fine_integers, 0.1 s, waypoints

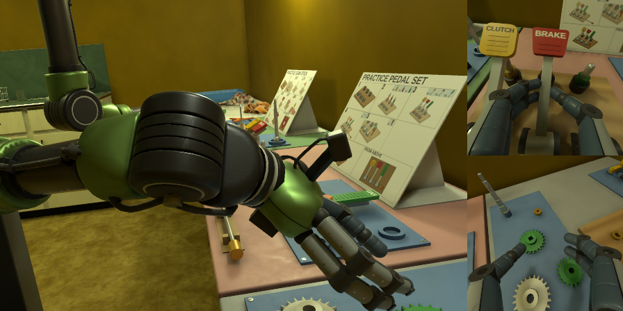R 614 -319 114, 75 -14 -65, -18 -98 0, 59, tips 0 -39 145, 12 37 146, -12 37 146. L 458 468 75, 83 19 -52, 21 -98 -3, 10, tips 0 14 145, 12 -14 146, -12 -14 146. Base. Camera 492 -644 325, -5 97 -25, 100 3 -8
61356,-31883,11428,27699,-2548,12850,5925,0,-3888,14548,1151,3747,14645,-1152,3747,14645,45811,46830,7460,-26173,-2590,-14739,1049,0,1381,14484,1152,-1384,14623,-1151,-1372,14626,0,0,0

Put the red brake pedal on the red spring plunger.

61342,-31883,11426,27290,-798,12599,5912,0,-3859,14491,1152,3815,14637,-1152,3815,14637,45755,46828,7484,-26069,-2613,-14903,0,0,681,14284,1152,-684,14423,-1151,-672,14426,16,15,6
